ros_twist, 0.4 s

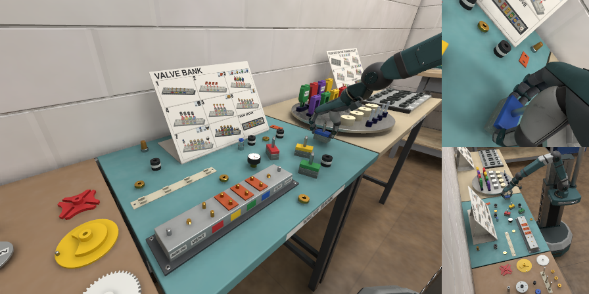R 66 -556 44, -8 0 -100, 11 -99 -1, 47, tips 15 14 124, 21 76 126, 4 76 125. Base. Camera 746 -176 360, -47 -74 -47, -84 54 -2

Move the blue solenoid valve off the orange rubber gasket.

twist: {linear: {x: 0.000, y: 0.000, z: -0.029}, angular: {x: 0.00, y: 0.00, z: 0.00}}
gripper: {position: 0.032}
thumb: {thumb_x: 0.000, thumb_y: 0.000, thumb_z: 0.000}
index: {index_x: 0.000, index_y: 0.000, index_z: 0.000}
middle: {middle_x: 0.000, middle_y: 0.000, middle_z: 0.000}
cmd_vel: {linear: {x: 0.000, y: 0.000}, angular: {z: 0.000}}
